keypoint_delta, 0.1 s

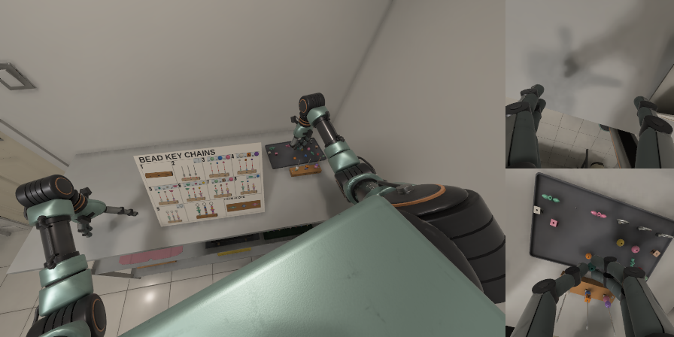R 216 599 555, 0 100 1, 85 -1 53, 3, tips 0 -11 146, 12 10 147, -12 9 147. L -511 610 197, 0 100 0, 90 0 44, 126, tips 0 75 145, 12 -74 147, -12 -74 147. Base. Camera 1486, 0 81 58, 100 0 0

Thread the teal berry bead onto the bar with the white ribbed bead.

R498465454507500497493500499t500502500i500498499m500498499 L500500500 B500500500
